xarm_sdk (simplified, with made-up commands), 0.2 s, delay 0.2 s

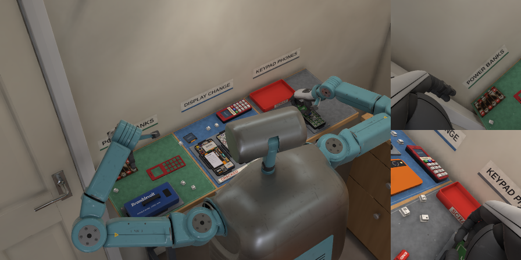R 438 -469 42, 1 4 -100, 99 14 2, 6, tips 18 32 106, 18 62 108, 6 44 74. L 413 299 324, 0 0 -100, -100 0 0, 96, tips 15 12 123, 21 -106 124, 4 -106 125. Base. Camera -590 612 1551, 58 -33 -74, -53 -84 -4
right.set_servo_cartesian([437.8, -468.6, 41.7, 179.0, -2.3, 98.1])
right.set_gripper_position(53)
right.move_thumb(17.7, 32.1, 106.3)
right.move_index(17.9, 62.4, 108.1)
right.move_middle(6.0, 43.6, 74.4)
left.set_servo_cartesian([413.0, 299.3, 323.7, -180.0, 0.0, -90.0])
left.set_gripper_position(850)
left.move_thumb(15.2, 12.0, 123.1)
left.move_index(21.2, -105.7, 124.2)
left.move_middle(4.1, -106.2, 125.3)
base.move(0.0, 0.0, 0.0)

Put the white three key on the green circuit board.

right.set_servo_cartesian([460.3, -439.7, 41.6, 178.5, -2.4, 115.6])
right.move_thumb(17.7, 31.8, 106.3)
right.move_index(17.9, 62.2, 108.0)
right.move_middle(5.8, 43.0, 73.9)
left.set_servo_cartesian([413.1, 299.4, 323.4, -180.0, 0.0, -90.0])
